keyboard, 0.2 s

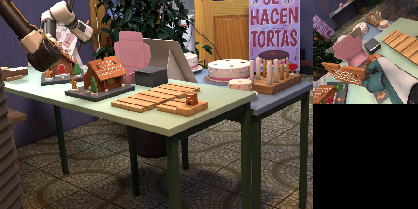R -357 282 2070, -28 57 77, 92 38 6, 2, tips 15 36 124, 24 52 126, 8 53 124, -10 40 59, -20 38 54. Base. Camera 536, -2 29 96, 100 7 0

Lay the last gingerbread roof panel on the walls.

> a6 f18 s1 e7 j4 x2
